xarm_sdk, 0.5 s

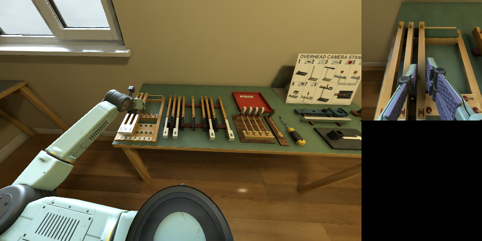R 796 224 58, 72 -5 -69, -7 -100 0, 18. Camera 236 -2 518, 69 -1 -73, -2 -100 0
arm.set_servo_cartesian([795.8, 223.8, 57.7, -179.7, -46.0, -4.2])
arm.set_gripper_position(127)

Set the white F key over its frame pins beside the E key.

arm.set_servo_cartesian([795.2, 199.2, 97.5, -179.4, -42.0, -4.4])
arm.set_gripper_position(99)
